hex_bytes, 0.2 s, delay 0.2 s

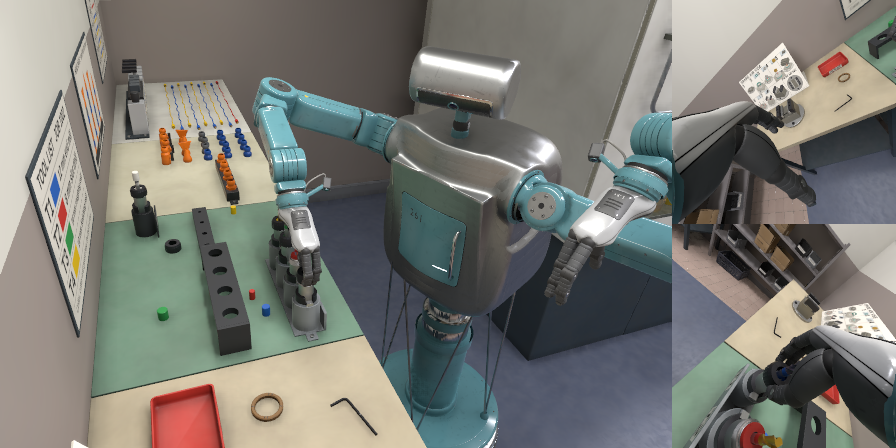R -38 614 806, 0 100 0, 29 0 -96, 34, tips 15 22 124, 24 71 125, 7 71 125. L 366 423 567, 0 100 0, 77 0 63, 96, tips 15 12 123, 21 -106 124, 4 -106 125. Base. Camera 1604, 2 52 85, 100 -4 0

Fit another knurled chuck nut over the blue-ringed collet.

8038088007FF7FDB88CCC800800800800800800800800800800800800800800800000800800800800800800800800800800800800
